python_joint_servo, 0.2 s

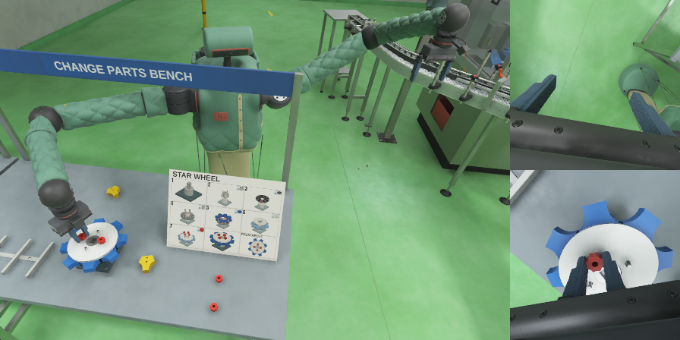R joints 94 76 -92 104 -89 92 158, 702 -557 114, 0 0 -100, -77 64 0, 23. L joints 35 119 -11 98 119 -112 2, 418 737 515, 0 0 -100, 0 -100 0, 110. Torso joints 583. Base. Camera 1390 -73 970, -74 12 -66, 14 99 3
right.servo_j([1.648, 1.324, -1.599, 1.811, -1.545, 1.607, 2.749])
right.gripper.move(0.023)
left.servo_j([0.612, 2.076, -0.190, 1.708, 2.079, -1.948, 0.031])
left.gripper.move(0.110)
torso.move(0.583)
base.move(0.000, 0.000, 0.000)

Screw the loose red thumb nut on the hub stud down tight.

right.servo_j([1.650, 1.323, -1.597, 1.810, -1.543, 1.612, 2.757])
right.gripper.move(0.000)
left.servo_j([0.614, 2.076, -0.191, 1.708, 2.078, -1.947, 0.031])
